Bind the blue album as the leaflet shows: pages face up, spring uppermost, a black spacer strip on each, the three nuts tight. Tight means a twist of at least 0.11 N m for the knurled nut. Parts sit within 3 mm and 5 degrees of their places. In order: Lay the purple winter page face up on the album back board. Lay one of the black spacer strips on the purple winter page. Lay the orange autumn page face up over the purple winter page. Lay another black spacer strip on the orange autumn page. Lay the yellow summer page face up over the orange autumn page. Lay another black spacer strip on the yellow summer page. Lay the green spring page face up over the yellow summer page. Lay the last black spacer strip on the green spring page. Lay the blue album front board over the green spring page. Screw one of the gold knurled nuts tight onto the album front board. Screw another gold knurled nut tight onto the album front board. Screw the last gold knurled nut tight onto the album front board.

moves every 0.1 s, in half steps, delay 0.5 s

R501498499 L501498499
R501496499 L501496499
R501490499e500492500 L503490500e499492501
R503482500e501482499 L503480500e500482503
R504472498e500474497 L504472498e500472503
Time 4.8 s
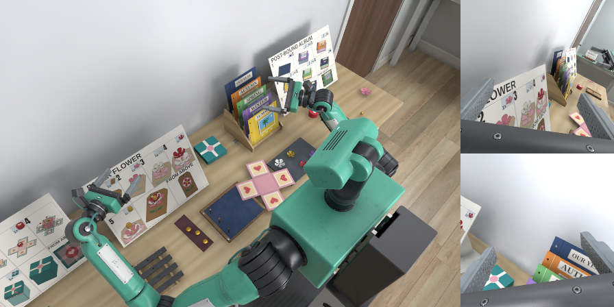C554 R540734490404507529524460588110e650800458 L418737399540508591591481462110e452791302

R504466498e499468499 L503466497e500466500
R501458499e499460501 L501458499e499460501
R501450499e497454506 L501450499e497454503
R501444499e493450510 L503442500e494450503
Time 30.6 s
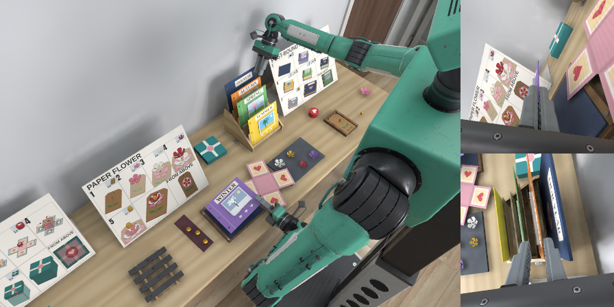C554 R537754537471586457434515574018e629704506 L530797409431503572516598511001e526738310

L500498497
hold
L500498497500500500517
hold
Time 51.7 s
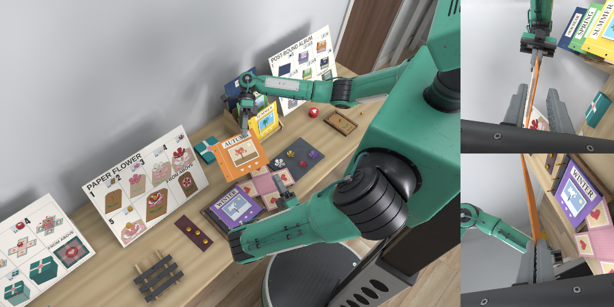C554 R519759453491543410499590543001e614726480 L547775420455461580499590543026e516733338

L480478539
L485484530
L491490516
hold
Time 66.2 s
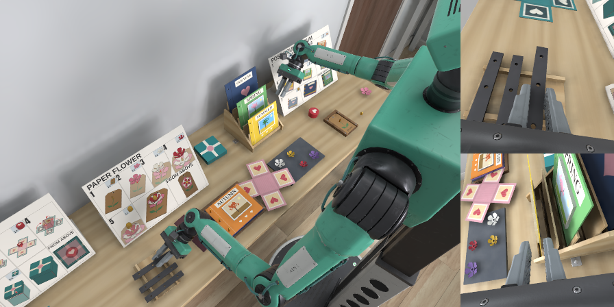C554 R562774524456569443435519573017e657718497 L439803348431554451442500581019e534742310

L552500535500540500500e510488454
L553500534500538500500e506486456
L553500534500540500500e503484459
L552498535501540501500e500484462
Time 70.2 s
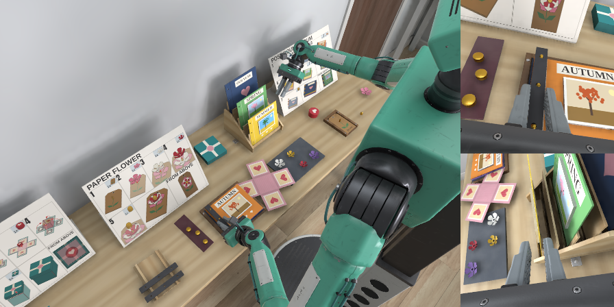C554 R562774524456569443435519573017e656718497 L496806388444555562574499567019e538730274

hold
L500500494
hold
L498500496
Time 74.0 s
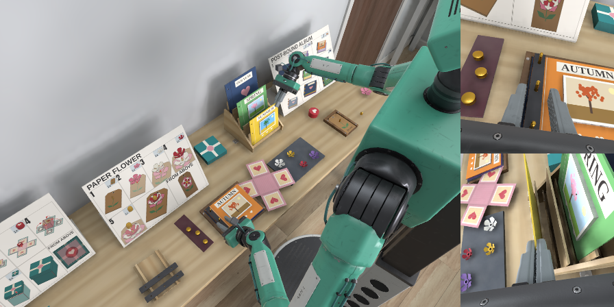C554 R557782515456569443434519573001e654722493 L497806388444554563574500567029e539730274

R503408497e517482514 L541482517498506537500
R504398493e519478518 L541484517498506537500
R506392494 L540482519497508538500
R504394490499500499500 L540480519497508538500
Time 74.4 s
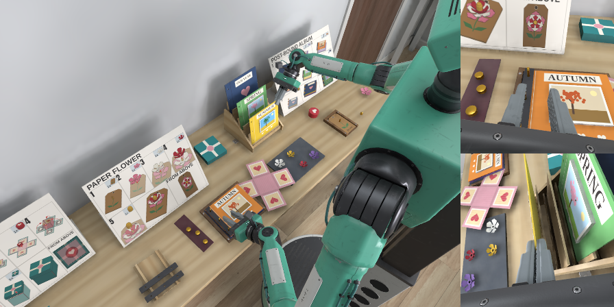C554 R557779516456569443435519573001e655721494 L503797390437545563575513565029e542730272

R494402478493502496500 L540480522497506538500
R485420461487506490500 L540480522497506538497
R472458443480508484500 L540478524497506538500
R463496432475512479500 L539480523498506537500
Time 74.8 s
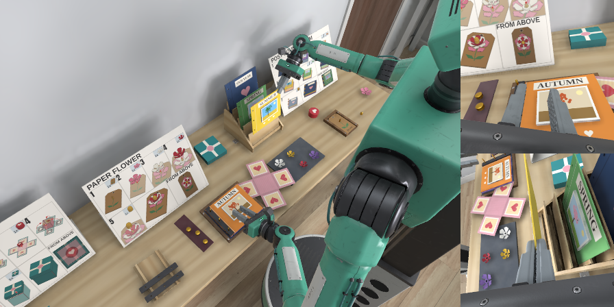C554 R558758515456570443435519573001e660717497 L512793394430527566571538560029e550735276

R458518425474514478500e458532480 L542480526498508537500
R460524423474514478500 L540478524497508538500
R460526423474514478500 L540476527497508538500e498512531
R460524426474514478500 L539476529498506537500e497512533
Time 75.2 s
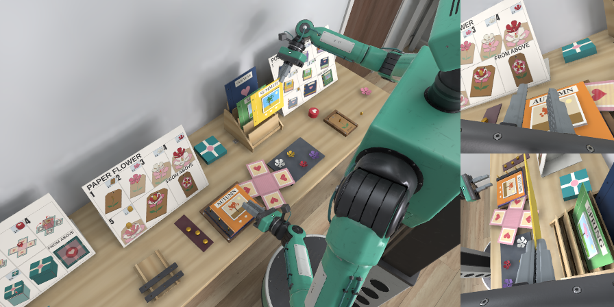C554 R556740510458568440438526574001e661712501 L521789399428509569560558555026e554738280

R458522428474514478500 L538476530498506537500
R460522426474512478500 L538478530497506538500
R460522426474514478500 L539476531497506538500
R460524426474514478500 L542476531495508537500
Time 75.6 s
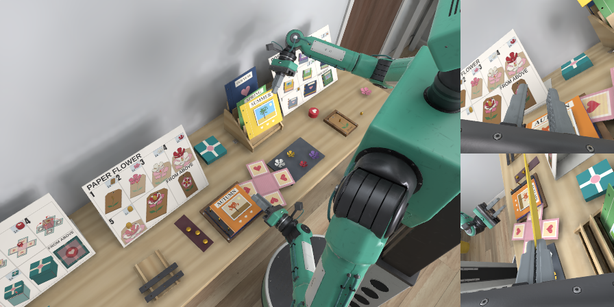C554 R547744495463563432451549572001e654717498 L529785405431492572544574551026e556741286

R460524426474514478500 L540476530497508535500
R460522426474514478500 L538478527497506535500
R460520432475514479500e462528461 L530484523499506530500
R463518437478512482500e464524463 L523488516499504521500
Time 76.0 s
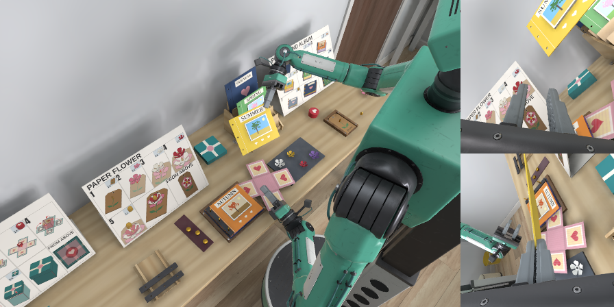C554 R540748482465556425466567566001e646723493 L535781411438478575527584548026e556744293

R472514451484508485500e472518471 L513492507500502511500
R482508467488506489500
R492504482 L501498499
hold
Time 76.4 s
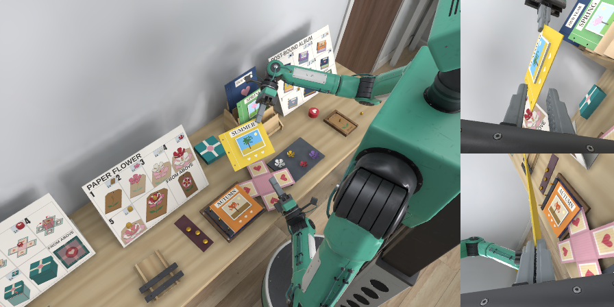C554 R532754467466547419485583554001e639728486 L544776418449465579507590544026e556745298

hold
hold
hold
hold
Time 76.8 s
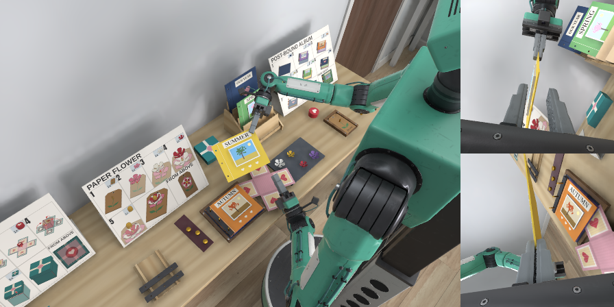C554 R525757456466540415499590543001e634732480 L547775420454461580499590544026e555746300

R503498500
hold
R504498498
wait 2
Le490498505
L501498499e466496512
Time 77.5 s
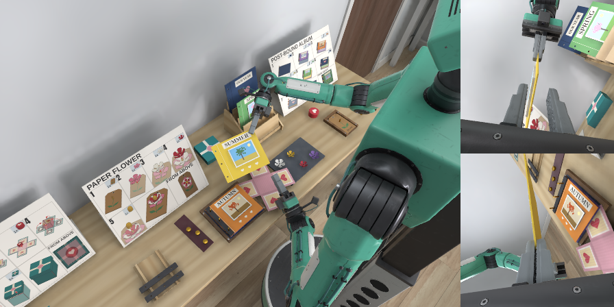C554 R525757456466540415499590543001e634733479 L546775421454461580499590544026e555746300

Le441492521
Le430490530
Le430488536
L503498500e432486543
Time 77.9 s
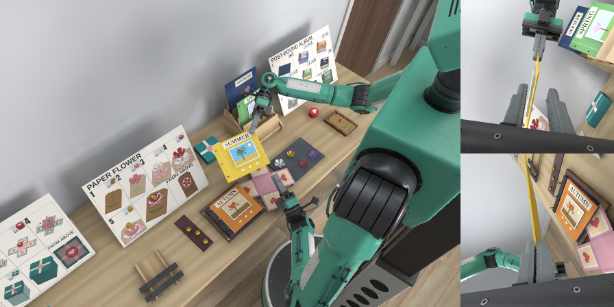C554 R525757456466540415499590543001e634733479 L546775421454461580499590544026e555746300

Le435484546
Le439482550
Le443480554
Le446478559
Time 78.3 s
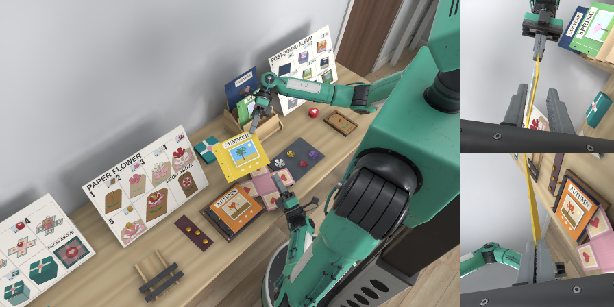C554 R525757456466540415499590543001e634733479 L547775421454461580499590544026e545745304

L501500499e449478562
Le454476566
R501498499 L501498499500500500500e459476569
Le467474573
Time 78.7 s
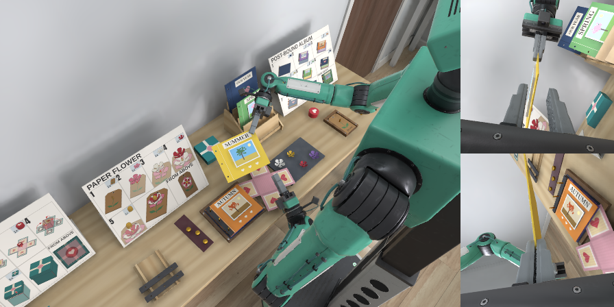C554 R525757456466540415499590543001e634733479 L547775421454461580499590544026e532742313

Le474474569
L501498499500500500500
hold
hold
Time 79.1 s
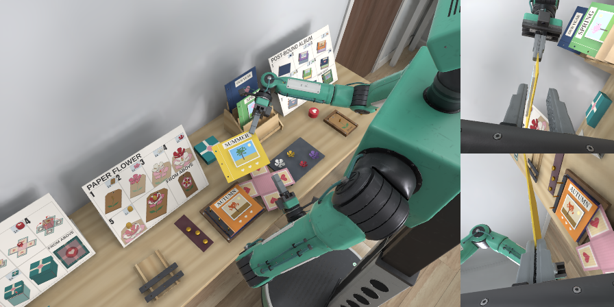C554 R525757456466540415499590543001e634733479 L546775420454461580499590543026e521737326

L501498499
hold
L499496504
L492490517e496498496
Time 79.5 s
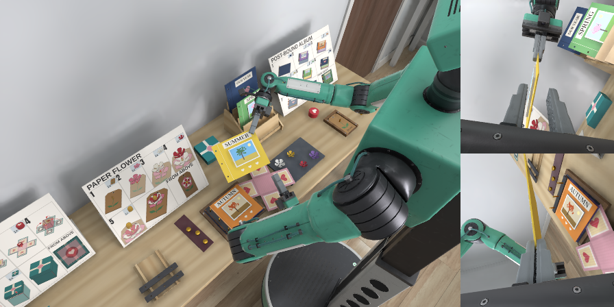C554 R525757456466540415499590543001e634732479 L546775421455461580499590543026e516733338

L484482532e497500489
L478478540e497500483
L479476543e494496494
L477476544e489490512
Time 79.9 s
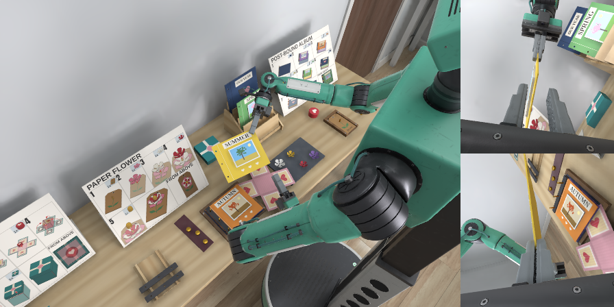C554 R525757456466540415499590543001e634733479 L547775420454461580499590543026e516733338

L477478542
L481482534
L487484526
hold
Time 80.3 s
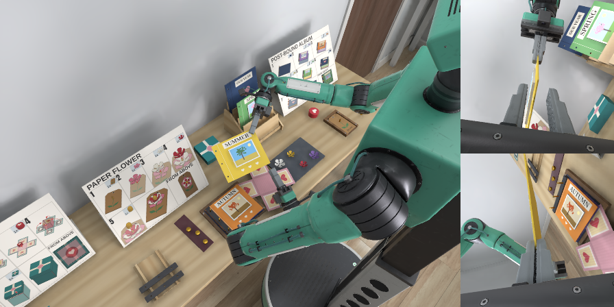C554 R525757456466540415499590543001e634733479 L543772427454461580499590543026e515733336

hold
L501498499500500500474
L501498499
hold
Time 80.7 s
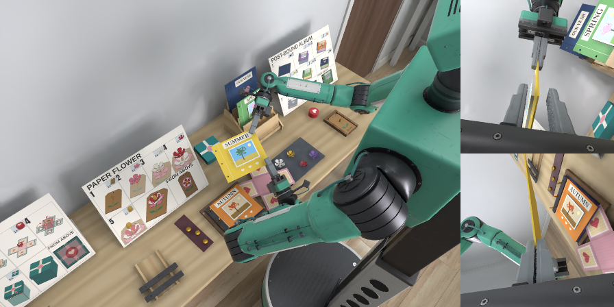C554 R525757456466540415499590543001e634733479 L538768435454461580499590543026e514731339

hold
hold
hold
hold
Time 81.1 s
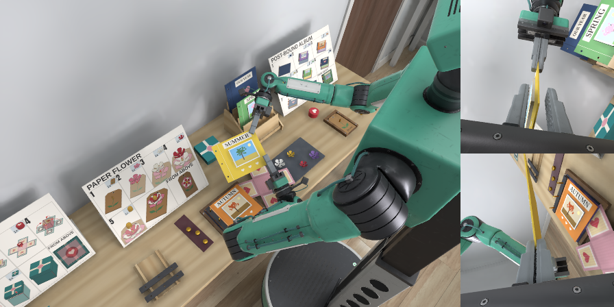C554 R525757456466540415499590543001e634733479 L538767437454461580499590543022e513731339

hold
R501498499500500500523
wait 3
R501498499
R507490513
R515482531500500500497
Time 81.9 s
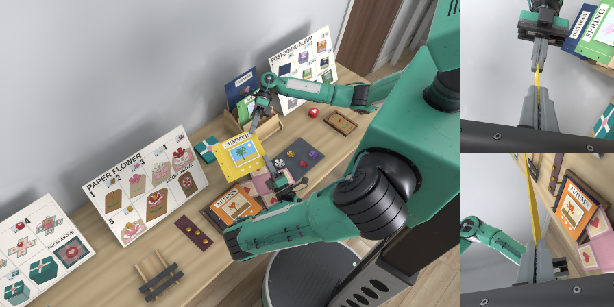C554 R525757456466540415499590543001e634733479 L538767437454461580499590543001e513731339

R524472553501500501500
R532468568503498503500
R535470574513492507500 L501502487497500500500
R534476571523488511500 L502508472494498497500
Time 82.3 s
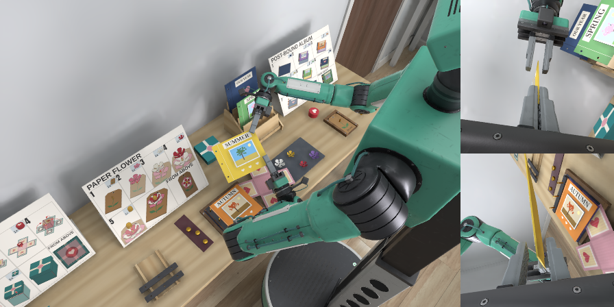C554 R525757456466540415499590543024e634733479 L538767437454461580499590543001e513731339

R531484566530484515500 L502516452488492492500e495502468
R530486561532482516500 L500520436484488491500e495502456
R527488559532482516500 L494522431480486486500e493500446
R526488560532482516500 L485522431478486485500e489496442
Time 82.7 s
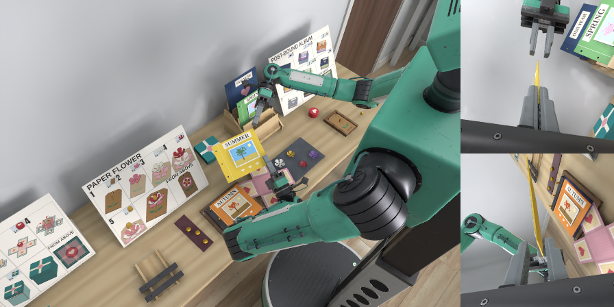C554 R530753466466541415498590544021e637729484 L538767437454461580499590543001e513731339

R529490560532482516500 L480522437477484484500e489492445
R527490562533482517500 L474522446477484484500e489490451
R527488562533482517500 L473534453477484484500e495494459
R527488562532482516500 L475550457478486485500e501500470
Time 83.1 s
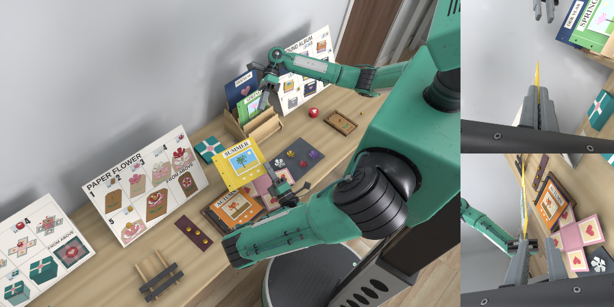C554 R536749481470553421484579559021e640723493 L538770429449470580501593536001e512731333

R527488562532482516500 L482564469484490491500e512508487
R526488563532482516500 L491572483491494495500e523516502
R524488562532482516500 L498564493e526518511
R526488563533484517500 L500546497e520516514
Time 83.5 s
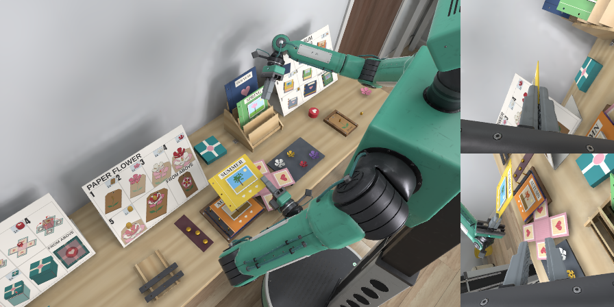C554 R541748495472567431466561572021e643716499 L534775416438490578510597521001e510730321

R519498565533484517500 L500526497
R510512565532482516500
R492540555524486512500
R473564546519490509500
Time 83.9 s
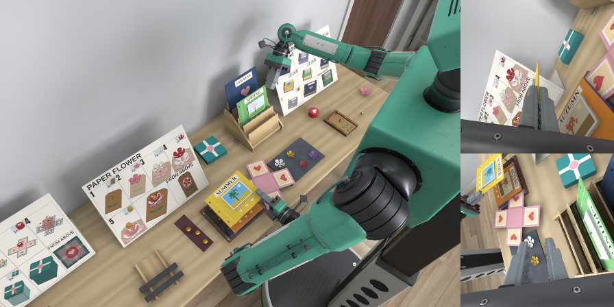C554 R546745508471577444450538578021e648711503 L530787409432504573517598510001e513731318

R467568529
R472552515
R484528502501500501500
hold
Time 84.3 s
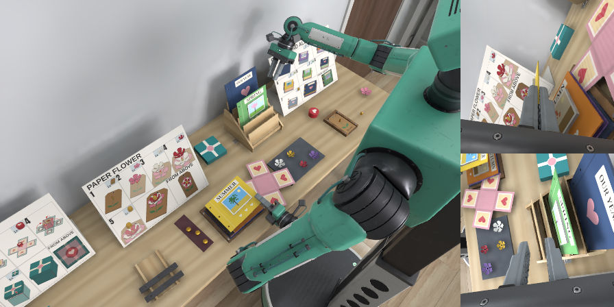C554 R550746522467585458437513577021e652707506 L530794409432504573517598510001e516734319

R503500497
hold
hold
L501502499
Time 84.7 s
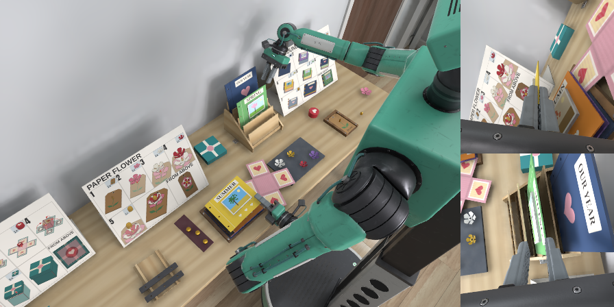C554 R544758530465586463433504574021e645709505 L530794409432504573517598510001e516734319

L501504499
L503510497
L501514499
L500518497
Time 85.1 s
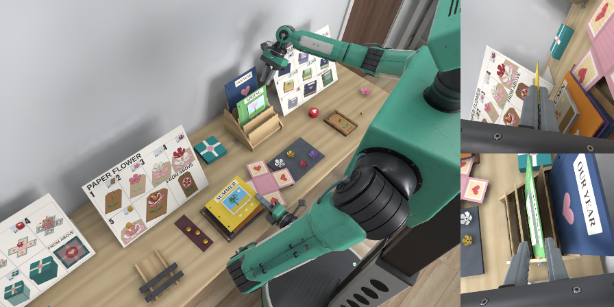C554 R544760530465586464433504574021e645709505 L530794409432504573517598510001e516734319

L500520497
L501520499
L501518499
hold
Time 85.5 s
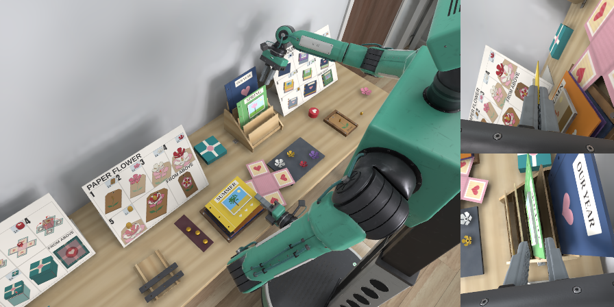C554 R543760530465586464433504574021e645709505 L530795409432504573517598510001e516734319

hold
L501500499
hold
L500500497500500500516
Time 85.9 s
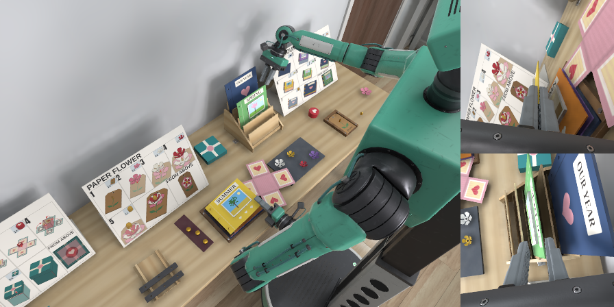C554 R544760530465586464433504574021e645709505 L530799409432504573517598510001e519736320

L500498497
hold
hold
L500498497500500500516
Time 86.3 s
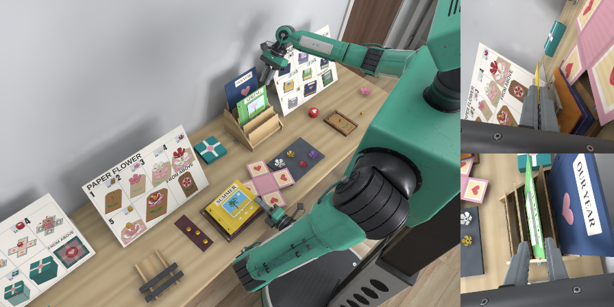C554 R543760530465586464433504574021e645709505 L530801409431504573517598510001e520736321

hold
L501498499500500500517
hold
hold
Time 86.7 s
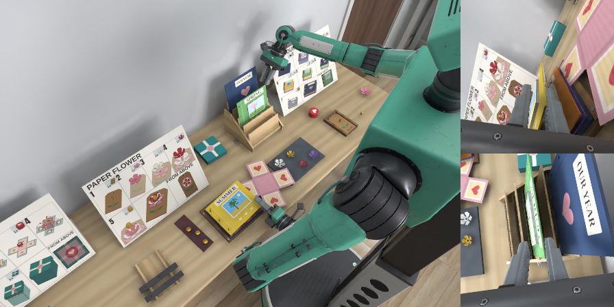C554 R544760530465586464433504574021e645709505 L530801409431504573517598510017e520736321

hold
hold
L511500505e503502514
L524500515e510506521
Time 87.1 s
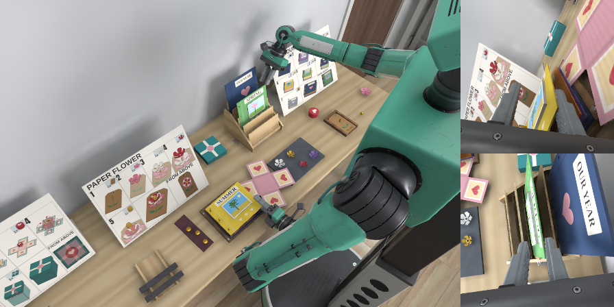C554 R544760530465586464433504574021e645709505 L530801409431504573517598510050e520736321

L537494507e517510514
L546492486501500499500e517510497
L544484462504496498500e515508481
L532476445508492497500e511504471
L499466446514484494500
L463460454522478491500
